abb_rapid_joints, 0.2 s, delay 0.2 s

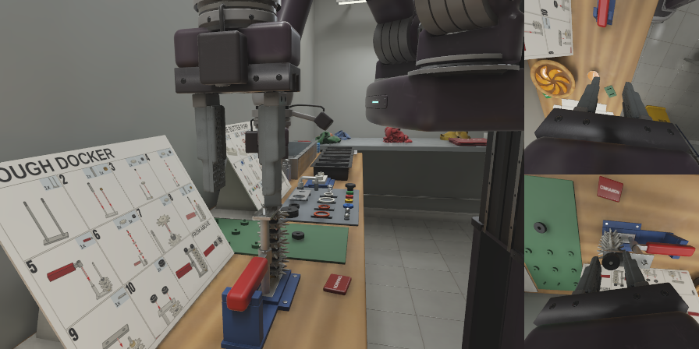R joints -49 39 29 88 -1 24 41, 328 117 167, 1 0 -100, -17 99 0, 41. L joints 43 11 38 100 0 30 41, 313 420 263, 0 0 -100, -99 11 0, 42. Torso joints 888. Base. Camera 246 719 326, 16 -97 -19, -99 -16 -2
T_ROB_R: MoveAbsJ [-49.0,38.8,28.8,88.2,-1.1,23.5,40.5], vmax, fine, tool0;
T_ROB_R: g_MoveTo 40.6;
T_ROB_L: MoveAbsJ [42.6,11.1,38.4,100.1,0.5,30.3,40.6], vmax, fine, tool0;
T_ROB_L: g_MoveTo 42.2;
Set_torso [887.9];
Set_base [0.0,0.0,0.0];

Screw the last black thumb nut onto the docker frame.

T_ROB_R: MoveAbsJ [-48.9,37.5,28.6,89.0,-1.0,24.2,41.0], vmax, fine, tool0;
T_ROB_R: g_MoveTo 40.5;
T_ROB_L: MoveAbsJ [42.5,11.0,38.4,100.2,0.4,30.3,40.7], vmax, fine, tool0;
Set_base [0.0,-0.1,0.0];
